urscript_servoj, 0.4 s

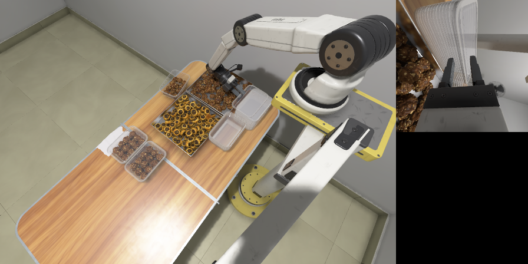R joints 21 112 43 -18 93 -98, 357 -160 98, -93 3 -36, -36 2 93, 30. Camera 149 431 875, 28 -35 -90, -78 -63 0
servoj([0.3724, 1.9556, 0.7492, -0.3171, 1.6171, -1.7088])
rq_move(143)

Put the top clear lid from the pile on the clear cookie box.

servoj([0.3792, 1.8137, 0.9817, -0.3230, 1.5306, -1.6828])
rq_move(243)
